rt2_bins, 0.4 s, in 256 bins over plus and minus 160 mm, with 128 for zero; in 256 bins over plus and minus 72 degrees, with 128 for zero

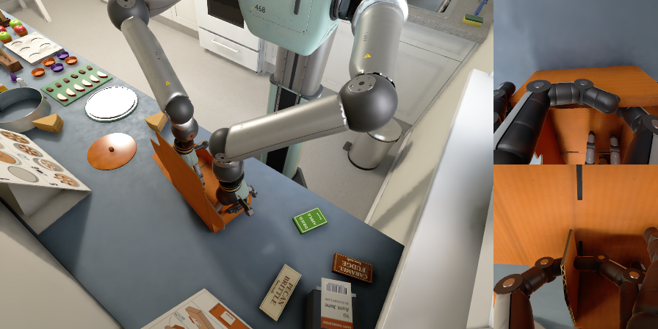R 524 -84 885, 15 -12 -98, 18 98 -10, 0, tips 0 -11 128, 23 83 142, 0 5 129, -23 77 145. L 527 147 919, -5 2 -100, 93 -36 -5, 112, tips 0 51 144, 23 22 98, 0 -79 142, -23 -79 145. Base. Camera 818 382 1672, -48 -32 -81, -59 81 3

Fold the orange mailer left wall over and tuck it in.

0 128 128 128 128 128 128 255 128 128 128 128 128 128 128 128 128 128 128 128 127 123 129 132 127 139 35 128 128 128 128 128 128 128 128 128 128 128 128 128 128 128
